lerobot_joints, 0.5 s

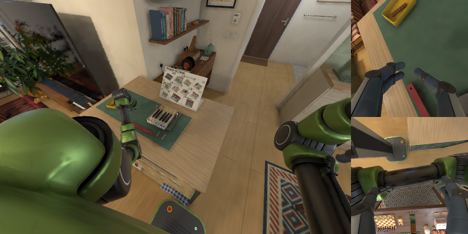R joints -3 76 130 -2 114 1, 270 -206 1447, 0 0 -100, 100 0 0, 126, tips 0 -75 146, 12 74 147, -12 74 147. L joints 48 28 90 19 -96 89, 487 697 1005, -1 52 -85, 77 -54 -34, 18, tips 0 18 145, 12 -17 146, -12 -17 146. Torso joints 659. Base. Head 30 48. Camera 103 41 1663, 58 33 -75, 50 -87 0
{"right_j1.pos": -3.0, "right_j2.pos": 75.9, "right_j3.pos": 130.1, "right_j4.pos": -2.1, "right_j5.pos": 114.1, "right_j6.pos": 1.4, "right_grip.pos": 100, "right_thumb_x.pos": 0.0, "right_thumb_y.pos": -74.8, "right_thumb_z.pos": 145.6, "right_index_x.pos": 11.5, "right_index_y.pos": 73.6, "right_index_z.pos": 146.7, "right_middle_x.pos": -11.5, "right_middle_y.pos": 73.6, "right_middle_z.pos": 146.7, "left_j1.pos": 48.5, "left_j2.pos": 28.4, "left_j3.pos": 90.4, "left_j4.pos": 19.4, "left_j5.pos": -95.7, "left_j6.pos": 89.4, "left_grip.pos": 14, "left_thumb_x.pos": 0.0, "left_thumb_y.pos": 18.1, "left_thumb_z.pos": 145.3, "left_index_x.pos": 11.5, "left_index_y.pos": -17.3, "left_index_z.pos": 146.5, "left_middle_x.pos": -11.5, "left_middle_y.pos": -17.2, "left_middle_z.pos": 146.4, "t1.pos": 659.0, "forward.pos": 0.0, "left.pos": 0.0, "turn_left.pos": 0.0, "pan.pos": 29.9, "tilt.pos": 48.0}

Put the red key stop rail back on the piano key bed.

{"right_j1.pos": -3.0, "right_j2.pos": 75.9, "right_j3.pos": 130.1, "right_j4.pos": -2.1, "right_j5.pos": 114.1, "right_j6.pos": 1.4, "right_grip.pos": 100, "right_thumb_x.pos": 0.0, "right_thumb_y.pos": -74.8, "right_thumb_z.pos": 145.6, "right_index_x.pos": 11.5, "right_index_y.pos": 73.6, "right_index_z.pos": 146.8, "right_middle_x.pos": -11.5, "right_middle_y.pos": 73.6, "right_middle_z.pos": 146.8, "left_j1.pos": 54.9, "left_j2.pos": 26.7, "left_j3.pos": 90.3, "left_j4.pos": 29.1, "left_j5.pos": -92.1, "left_j6.pos": 124.6, "left_grip.pos": 15, "left_thumb_x.pos": 0.0, "left_thumb_y.pos": 18.3, "left_thumb_z.pos": 145.3, "left_index_x.pos": 11.5, "left_index_y.pos": -16.8, "left_index_z.pos": 146.4, "left_middle_x.pos": -11.5, "left_middle_y.pos": -16.5, "left_middle_z.pos": 146.3, "t1.pos": 659.0, "forward.pos": 0.0, "left.pos": 0.1, "turn_left.pos": 0.0, "pan.pos": 29.9, "tilt.pos": 48.0}
